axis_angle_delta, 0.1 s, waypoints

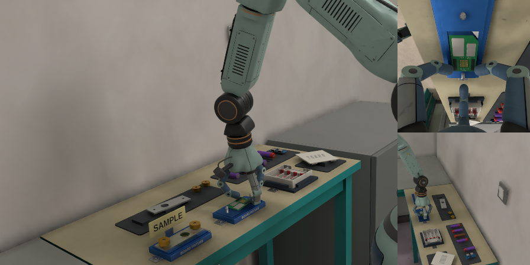R 373 -210 24, -5 -15 -99, 63 -77 9, 42, tips 0 -29 133, 25 15 133, -24 14 132. Base. Camera 53 842 485, 38 -89 -25, -93 -37 -8

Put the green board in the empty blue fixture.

position: 0.0 0.3 -0.4; rotation: 0.16 -0.85 0.51 0.2; gripper: 4.0; thumb: 0.0 0.1 0.0; index: -0.1 -0.2 0.0; middle: 0.0 0.0 0.0
